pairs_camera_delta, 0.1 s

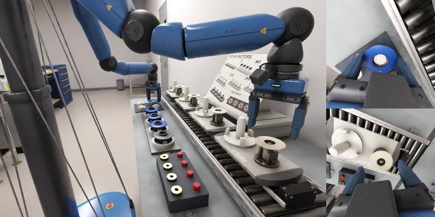R 268 46 427, 3 95 31, 67 21 -71, 84. L -67 -66 1260, 3 95 31, 84 15 -53, 81. Base. Camera 322, -3 -95 -31

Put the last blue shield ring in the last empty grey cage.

R: position x=+0 y=+0 z=+0 | L: position x=+0 y=-22 z=-14 grip=-12 | base forward=+0 left=+0 turn_left=+0.0
